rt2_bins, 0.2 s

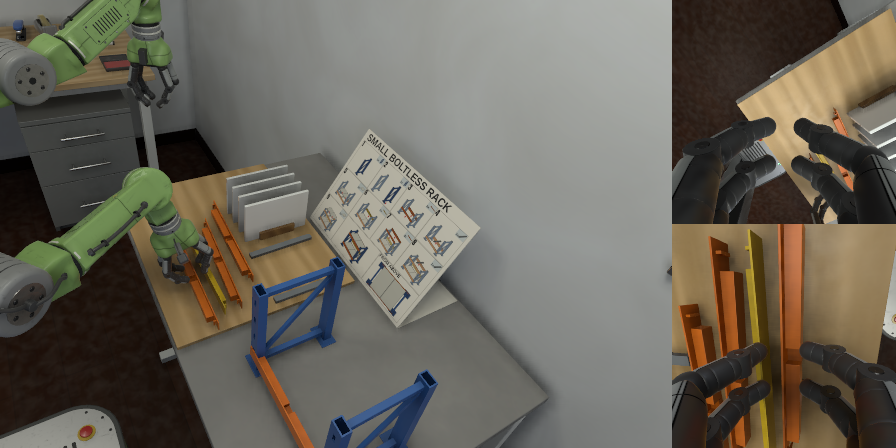R 471 62 63, 26 -1 -97, -96 1 -26, 26, tips 18 -21 146, 18 21 146, -18 21 146, -18 -20 146. L 517 414 300, 0 0 -100, 84 -55 0, 14, tips 18 15 147, 18 -15 147, -18 -14 147, -18 15 146. Base. Camera 281 -673 872, 47 60 -65, 85 -52 13

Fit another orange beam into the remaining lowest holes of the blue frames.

0 128 128 118 129 128 128 202 128 128 128 128 128 128 128 128 128 128 128 128 128 128 128 128 128 128 226 128 128 128 128 128 128 128 128 128 128 128 128 128 128 128
